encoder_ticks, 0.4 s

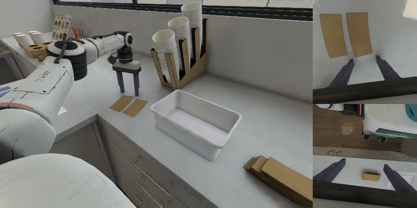R joints 160 32 -105 95 -29 108 -114, 274 -135 358, 0 0 -100, 0 100 0, 128. L joints 101 56 -112 34 104 -88 -1, 501 629 15, 0 0 -100, -40 92 0, 75. Torso joints 338. Base. Head 45 36. Camera 132 62 413, 57 57 -58, 71 -71 0
3863,2407,855,3133,1716,3276,750,128,3196,2689,771,2431,3235,1047,2042,75,338,0,0,2048,2560,2455

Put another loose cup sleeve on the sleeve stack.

3864,2406,856,3133,1716,3276,751,128,3207,2727,770,2502,3221,1058,2075,75,338,0,0,2048,2560,2455
